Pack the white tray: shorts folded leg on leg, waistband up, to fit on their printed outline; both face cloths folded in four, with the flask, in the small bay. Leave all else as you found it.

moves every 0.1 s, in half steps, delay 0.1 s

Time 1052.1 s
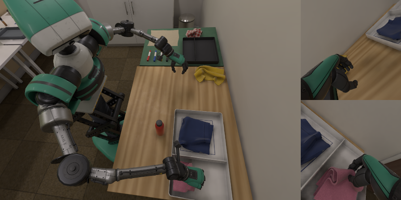C555 R531702278500600500599500485005t509540623i522558625m505562625r487556622l473558609e425629275 L529680431507600497405507532039t515480624i521426625m504426626r487425622l472423609e444640503

R526520497498500502500
R522518497
R520516498500500502500
R518516496500500502500
R516516496500502502500
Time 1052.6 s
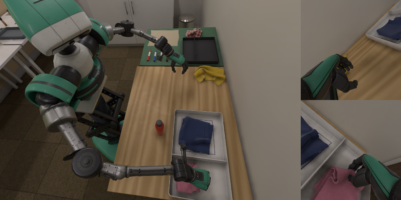C555 R537707277498600500599503485005t509540623i522558625m505562625r487556622l473558609e433632281 L529680431507600497405507532039t515480624i521426625m504426626r487425622l472423609e444640503

R512514497500502502500
R510510499500500504500
R510508499
R506504499
hold
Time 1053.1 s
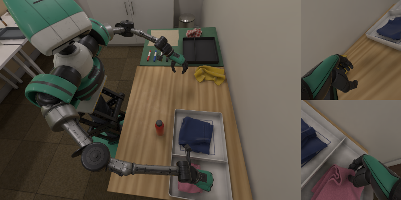C555 R539709277495600501599505485005t509540623i522558625m505562625r487556622l473558609e437634285 L529680431507600497405507532039t515480624i521426625m504426626r487425622l472423609e444640503

hold
hold
hold
R500502498
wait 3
R502500500t507513496
R504500500i499493498m500495498
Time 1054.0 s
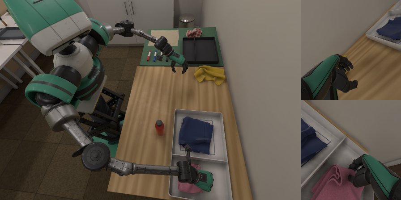C555 R539710276495600501599505485005t509540623i522558625m505562625r487556622l473558609e437634286 L529680431507600497405507532039t515480624i521426625m504426626r487425622l472423609e444640503

R504500500t507508498i499495499m500496499r500501500l500501500
R506500499500500498500t506499500i499500500m500498500r500504500l500504500
R506498499t506491501i499505500m500501500r500508500l500507500
R506498501500500498500t505493501i500502500m499499500r500504500l500505500
R506498501500500498500t504489501i500507500m499505500r500507500l500508500
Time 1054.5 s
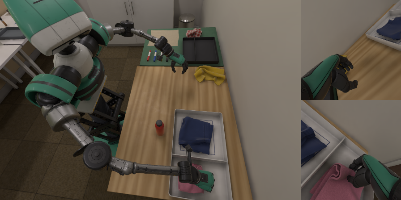C555 R540710276496600500599504485010t512536624i521560625m505562626r487560622l473561609e438635286 L529680431507600497405507532039t515480624i521426625m504426626r487425622l472423609e444640503

R506498499500500498500t503493501i500503500m500502500r500502500l500503500
R506498499500500498500t502489500i500507500m500507500r501507500l500507500
R506498499500500496500t501494500i500501500m500502500r501502500l500502500
R506496499t501490500i500506500m500507500r500507500l500507500
R504496500500500498500t500494500i500503500m500503500r500503500l500503500
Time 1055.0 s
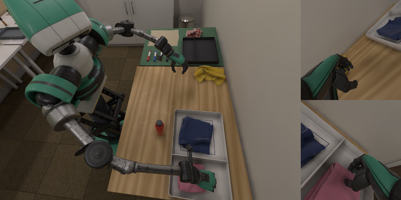C555 R542709276498600500599502485030t516523624i521568625m504568626r488568622l473570609e439635287 L529680431507600497405507532039t515480624i521426625m504426626r487425622l472423609e444640503

R502496500500500498500t500490499i500508500m500508500r500508500l500508500
R500496500500500498500i500506500
R500492500500500498500t499499500e497490492
R500484500500500498500t499503501
R498476498500500498500
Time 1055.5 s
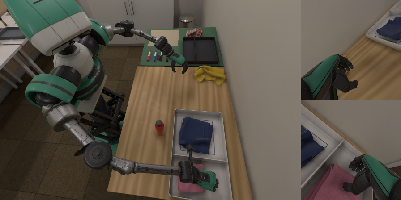C555 R543708276500600500599500485047t516514624i521576625m504576626r488576622l473579609e438633286 L529680431507600497405507532039t515480624i521426625m504426626r487425622l472423609e444640503

R496470498500500498500
R496464498500500498500
R496462500500500498500
R496462498500500498500
R496464500
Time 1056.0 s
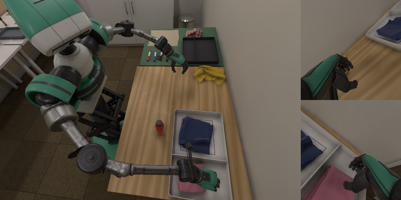C555 R542699276502600499599498485045t515517625i521576625m504576626r488577622l473579609e435629282 L529680431507600497405507532039t515480624i521426625m504426626r487425622l472423609e444640503

R496468498
R498474500500500498500
R498484500
hold
hold
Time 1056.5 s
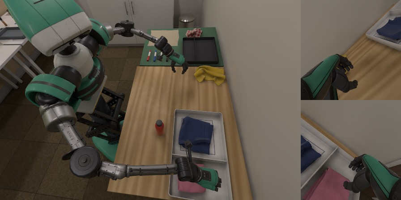C555 R541693276503600499599496485045t515517625i521576625m504576626r488577622l473579609e433627279 L529680431507600497405507532039t515480624i521426625m504426626r487425622l472423609e444640503

hold
R497488504 L502500500500498498500
R493476509500498500500 L504502500r500501500
R489464511 L506502499500496496500
R486460514500498500500 L508502499498494496500l500501500
R486458516500498498500e482476484 L508504497497494494500
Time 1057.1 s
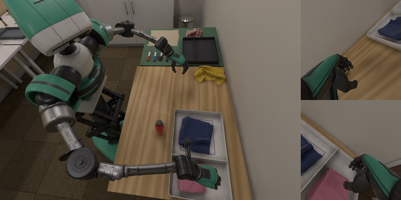C555 R540687278504600499599496486045t515517625i521576625m504576626r488577622l473579609e430625277 L530681431509600497405509529039t515480624i521426625m504426626r487426622l472423609e444641502

R484460516 L510504499499494494500
R484462518502496500500 L510504499499494494500
R484466522502496500500 L510506499499494494500t500499500i500501500m500501500
R485470526500496498500 L510506499499494494500
R484474532500496500500 L512504499497494494500
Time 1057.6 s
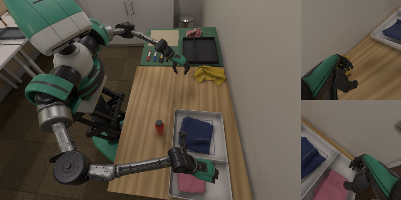C555 R536678282505600500599495488045t515517625i521576625m504576626r488577622l473579609e426621274 L532682430514599497404514525039t515480624i521426625m504426626r487426622l472424609e444642501

R484476538500494500500 L512504499497494494500
R485476546500494498500 L512504499499492492500r500501500l500501500
R482478552500494498500 L512506499499492492500
R483478558500494500500 L512506499499492492500
R483478562500494500500 L512506499499492494500
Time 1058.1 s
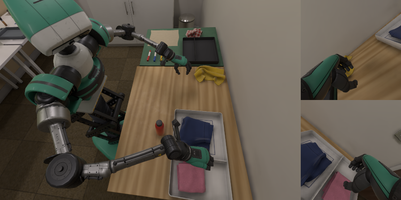C555 R532672293507600499600493493045t515517625i521576625m504576626r488577622l473579609e423619272 L536683430520598496404520518037t515479624i521427625m504427626r487427622l472425609e444645500

R484478566502492498500 L512506499499492494500t500499500m500501500r500501500
R484482566502492498500e504490502 L512506499499492492500i500501500
R486484568500492500500 L512506499499492492500
R486484570500494500500 L512506499499492492500
R486486570500494498500 L512508499499492492500t500499500l500501500
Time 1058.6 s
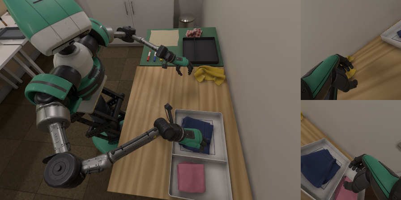C555 R528666312508600500600492500045t515517625i521576625m504576626r488577622l473579609e424617273 L540685430527596497404527510036t515479624i521428625m504428626r487428622l472425609e445649497

R488488566502494498500 L512506499499494492500
R489490564502494498500 L512506499499494492500m500501500
R493492557500494498500 L512506499499492492500i500501500
R494496553500494498500 L510508497499492494500
R496500553 L510508497501492494500
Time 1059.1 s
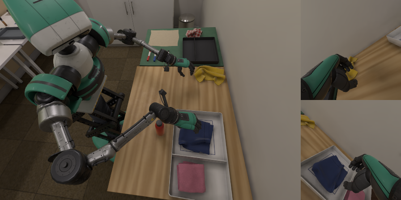C555 R525664329510599500599490505045t515517625i521576625m504576626r488577622l473579609e429618275 L543687429533594498406533504034t515478624i521428625m504429626r487428622l472426609e445652494

R496502549500496498500e522496514 L510508499501492492500
R497504547500496498500 L510510499499492492500
R498506549502496498500 L510512499499492492500
R498510549502498498500 L512510499501492492500
R498512549500498496500 L510512499501492492500
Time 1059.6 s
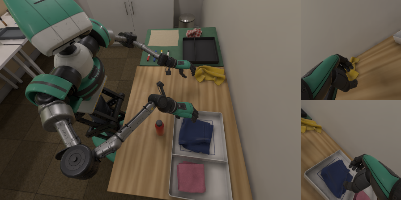C555 R525665342512599501599488508045t515517625i521576625m504576626r488577622l473579609e434619279 L546690429540592501408540497034t515478624i521429625m504429626r487428622l472426609e446656491

R497514547500496496500 L510514499501492492500
R497516547502496496500 L512514497501492492500
R499518544 L512514499501492492500
R499518544500498496500 L510514499501492492500
R499518542500498496500e521510524 L510514499501492492500
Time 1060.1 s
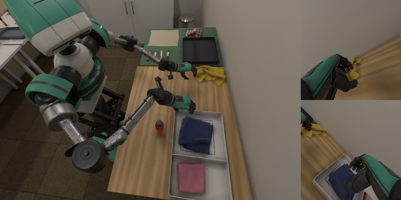C555 R525669354515599502598485511045t515517625i521576625m504576626r488577622l473579609e440622284 L550693428546589505412546491034t515478624i521429625m504429626r487428622l472426609e446660486

R499518542502498496500e519506522 L510512497501492492500
R499518540502498496500 L510512499501492492500
R499520538 L510514499501492492500
R498518536500498498500 L510514499501492492500
R500516534500496496500 L508512497501494494500
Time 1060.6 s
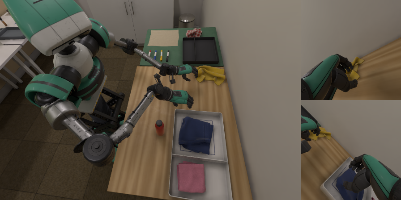C555 R525674364518598502598482512045t515517625i521576625m504576626r488577622l473579609e444624289 L552697428551586509416552486034t515478624i521429625m504429626r487428622l472426609e446663482

R500514532 L506510497501494494500
R500514530502498498500 L506510499501494494500
R499512526 L506508499501496494500
R499510522 L506506497502496496500
R499504512500500498500 L504504500
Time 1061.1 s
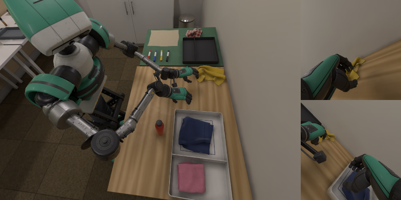C555 R525678373519598503597480514045t515517625i521576625m504576626r488577622l473579609e447628295 L554700428555582513420557482034t515478624i521429625m504429626r487428622l472426609e446666477

hold
R498500500
hold
hold
hold
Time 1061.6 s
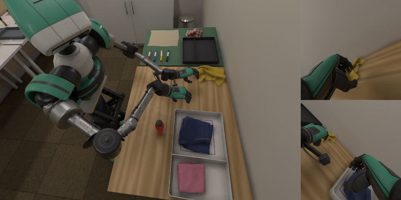C555 R525679374520598503597480514045t515517625i521576625m504576626r488577622l473579609e448629295 L555700428556582514420557481034t515478624i521429625m504429626r487428622l472426609e446666477

L500498498
hold
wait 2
L502498502500506502500
L503498506501512506500m500499500e503484524
L503494510501516508500
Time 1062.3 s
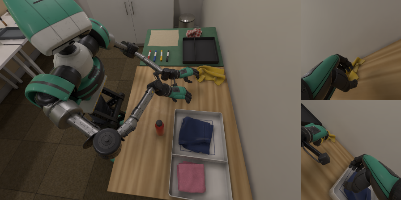C555 R525679374520598503597480514045t515517625i521576625m504576626r488577622l473579609e448629295 L555700428555583511418556485034t515478624i521429625m504429626r487428622l472426609e447665479

L503494512501518508500
L505492511501522510500
L505494509501524510500i500499500
L505494511501524512500
L505494511503524512500
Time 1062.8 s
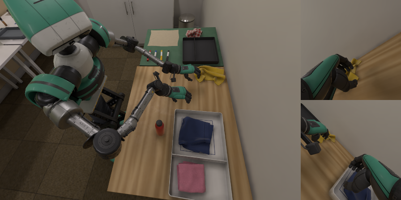C555 R525679374520598503597480514045t515517625i521576625m504576626r488577622l473579609e448629295 L556699430548588503412548502035t515478624i521428625m504428626r487428622l472426609e447658487

L507494511503526512500
L507496511503526512500
L508496513505524511500
L505498511505524511500
L505500509505524511500
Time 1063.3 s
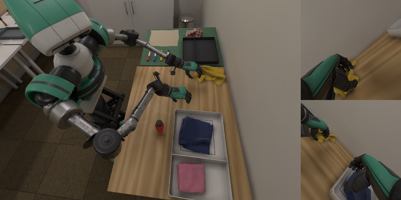C555 R525679374520598503597480514045t515517625i521576625m504576626r488577622l473579609e448629295 L558698433539592497411538524035t515478624i521428625m504428626r487428622l472426609e450649492

L507500511505522511500
L509502511507522509500
L509504511507524509500
L509508511507524511500
L511508511509524511500
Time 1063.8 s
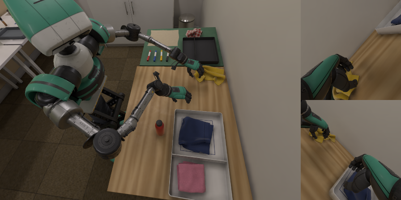C555 R525679374520598503597480514045t515517625i521576625m504576626r488577622l473579609e448629295 L560699436530595496415528545035t515478624i521428625m504428626r487428622l472426609e455640493

L511508509509524509500
L511508509509524509500
L511508511511524509500e522486481
L511508509511524507500
L511508509511522507500
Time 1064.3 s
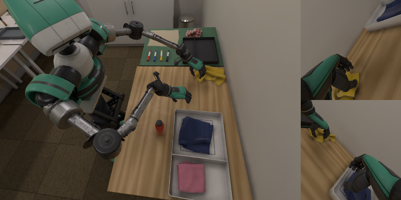C555 R525679374520598503597480514045t515517625i521576625m504576626r488577622l473579609e448629295 L563701439522598500425517564035t515478624i521428625m504428626r487428622l472426609e461636488

R500498500 L509508507509520507500
L509506507509518505500
L509508507508518503500
L509506507508514503500
L507504505508512501500
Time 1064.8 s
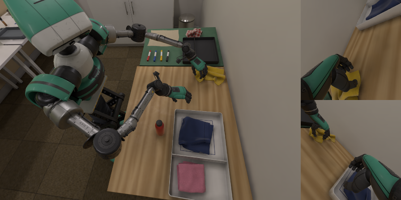C555 R525679374520598503597480514045t515517625i521576625m504576626r488577622l473579609e448629295 L565703441518598504435508576035t515478624i521428625m504428626r487428622l472426609e465638483

hold
L500500502
hold
L498500500500500502500
L500500500
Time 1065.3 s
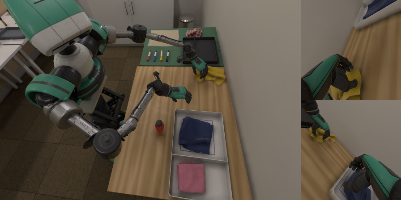C555 R525678374520598503597480514045t515517625i521576625m504576626r488577622l473579609e448629295 L566704442518598506438506579035t515478624i521428625m504428626r487428622l472426609e466638480

hold
hold
L500504500
L502508502
L502512502
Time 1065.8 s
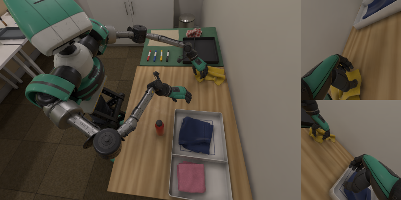C555 R525679374520598503597480514045t515517625i521576625m504576626r488577622l473579609e448629295 L566704442517598506439505579035t515478624i521428625m504428626r487428622l472426609e466638480

L504512502
L504514500
L504516502
L504516503
L504516502
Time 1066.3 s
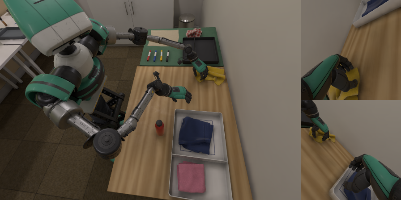C555 R525679374520598503597480514045t515517625i521576625m504576626r488577622l473579609e448629295 L568709442517598506438505579035t515478624i521428625m504428626r487428622l472426609e467640476

L504516502
L504514502
L504512500
L504510502
hold
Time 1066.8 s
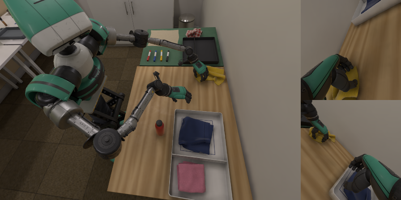C555 R525679374520598503597480514045t515517625i521576625m504576626r488577622l473579609e448629295 L568712443517598506438505579035t515478624i521428625m504428626r487428622l472426609e468642472

hold
Lt500501500
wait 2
L500502500
L500504500
L500504500
L500504500
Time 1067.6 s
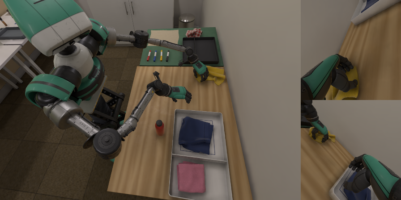C555 R525678374520598503597480514045t515517625i521576625m504576626r488577622l473579609e448629295 L569713443517598507438505579036t515479624i521428625m504428626r487428622l472426609e469642471

L500506500
hold
hold
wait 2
L500506502t500498500i500502500m500502500r500502500l500501500
Lt500494499i500503499m500502499r500506500l500506500
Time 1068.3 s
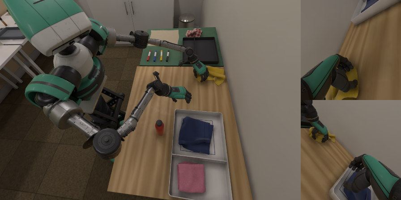C555 R525678374520598503597479514045t515517625i521576625m504576626r488577622l473579609e448629295 L569713443517598507438505579035t515479624i521428625m504428626r487428622l472426609e469642470

Lt501488498i500506499m500504499
Lt501485497i500507499m500504499r500505500l501505500
Lt501488497i500506499
L498504500t501491498i500505499m500504499r500503500l500503500
Lt500498500m500503500r500503500l500503500
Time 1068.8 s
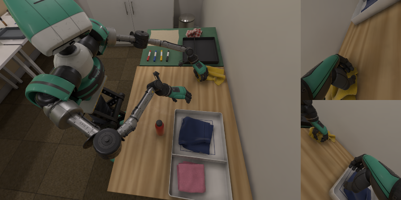C555 R525679374520598503597480514045t515517625i521576625m504576626r488577622l473579609e448629295 L569714443517598507438505579014t516464621i521436624m504433624r487435622l473432609e469642470

L498504500t500502501i500501500r500503500l500503500
Lt500505502i500500501r500503500l500503500
L500506500t500505502i500499501
Lt500505502r500502500l500502500
L498506502r500502500l500502500
Lt500504501m500500501
